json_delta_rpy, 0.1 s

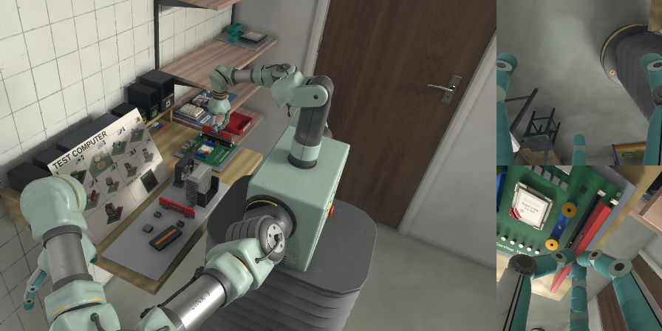R 494 -570 92, -1 -4 -100, -3 -100 4, 1, tips 0 -15 145, 5 2 146, -4 2 146. L 329 427 307, -1 0 -100, 30 -95 0, 142, tips 0 82 147, 71 -41 147, -71 -41 147. Base. Camera -89 765 1011, 24 -76 -60, -92 -38 12

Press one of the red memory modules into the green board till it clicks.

{"right": {"position": {"x": 0.0, "y": 0.5, "z": 0.0}, "grip": 0.27}}
